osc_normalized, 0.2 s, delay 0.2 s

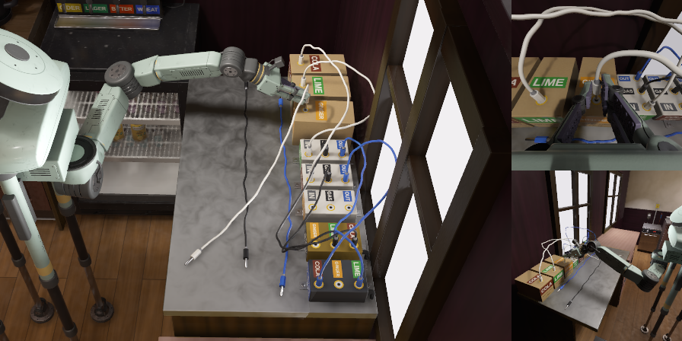R 870 298 174, 88 -1 -48, 0 -100 1, 15. Base. Camera 693 -1164 1433, 2 67 -74, 100 0 3

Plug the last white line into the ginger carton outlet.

[0.000, 0.001, -0.089, 0.000, 0.000, 0.000, 1.00, 0.000, 0.000, 0.000]
